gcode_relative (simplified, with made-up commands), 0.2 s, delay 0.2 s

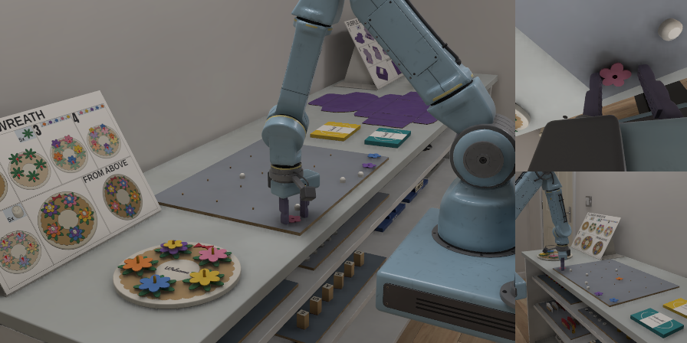R 433 65 22, 0 1 -100, -37 -93 0, 43. Base. Camera -142 1138 563, 48 -81 -34, -86 -51 -3

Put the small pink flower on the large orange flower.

G91 G1 X0.0 Y0.0 Z0.0 A0.0 B0.0 C0.0 S0.0
